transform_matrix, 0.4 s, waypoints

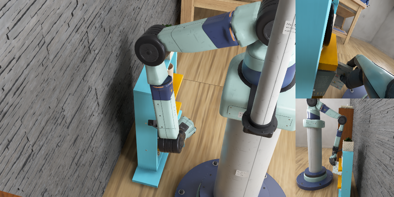R 140 268 288, 37 18 -91, 89 -37 28, 3, tips 16 37 123, 20 55 125, 6 54 125, -12 48 122, -28 51 110. Camera -894 64 1608, 65 21 -73, 29 -96 -2
matrix: 0.286 0.885 0.367 0.140 0.913 -0.368 0.175 0.268 0.290 0.285 -0.914 0.288; gripper: 0.003; thumb: 0.016 0.037 0.123; index: 0.020 0.055 0.125; middle: 0.006 0.054 0.125; ring: -0.012 0.048 0.122; little: -0.028 0.051 0.110

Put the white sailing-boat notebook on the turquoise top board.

matrix: 0.352 0.917 0.189 0.168 0.881 -0.393 0.265 0.217 0.317 0.074 -0.946 0.297; gripper: 0.000; thumb: 0.019 0.068 0.107; index: 0.020 0.033 0.115; middle: 0.005 0.043 0.119; little: -0.027 0.052 0.110
